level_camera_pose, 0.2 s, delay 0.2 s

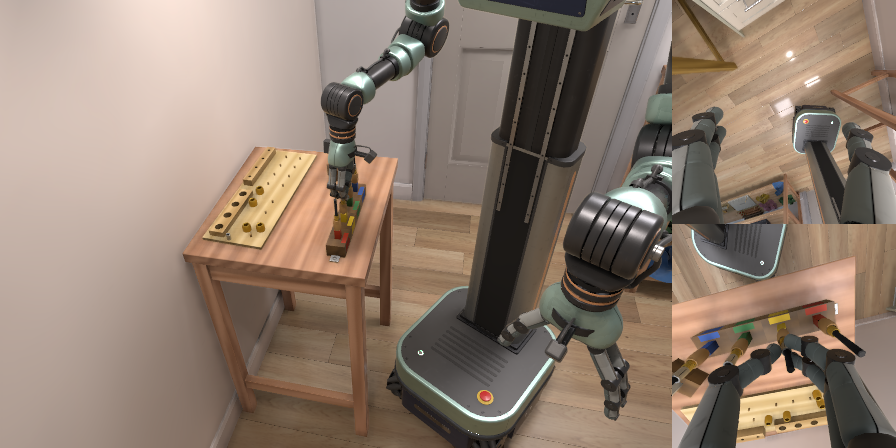R -26 724 974, -4 100 -4, -42 -5 -91, 3, tips 0 -11 146, 12 8 147, -12 10 147. L 256 582 374, 0 100 0, -72 0 69, 126, tips 0 75 145, 12 -74 147, -12 -74 147. Base. Camera 850, -4 65 76, 100 6 0
R493681494496600496458495409003t500500500i500500500m500500500 L564645344500600500428500569126t500500500i500500500m500500500 B500500500

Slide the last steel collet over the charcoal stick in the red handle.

R493678493496600496458495409021t500491500i500510500m500509500
